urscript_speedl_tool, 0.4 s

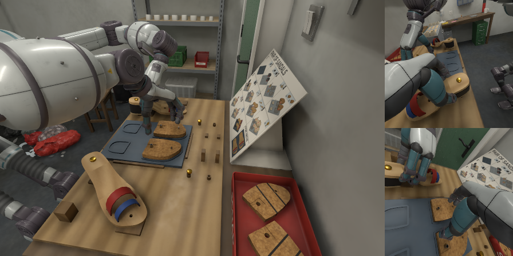R -107 381 549, -1 100 -4, 73 3 69, 92, tips 21 2 153, 30 113 155, 5 114 155. L -202 384 728, -33 94 -6, -7 4 100, 52, tips 22 -21 153, 29 -93 154, 6 -93 154. Base. Camera 463, 0 59 81, 100 0 0

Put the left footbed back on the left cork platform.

speedl(in_tool([-0.051, -0.031, -0.017, 0.07, 0.06, 1.07]), a=5) # right
rq_move(59) # right
set_thumb([0.000, 0.000, 0.000]) # right
set_index([0.000, 0.000, 0.000]) # right
set_middle([0.000, 0.000, 0.000]) # right
speedl(in_tool([0.000, 0.000, 0.000, 0.00, 0.00, 0.00]), a=5) # left
rq_move(176) # left
set_thumb([0.000, 0.000, 0.000]) # left
set_index([0.000, 0.000, 0.000]) # left
set_middle([0.000, 0.000, 0.000]) # left
set_base([0.000, 0.000, 0.000])
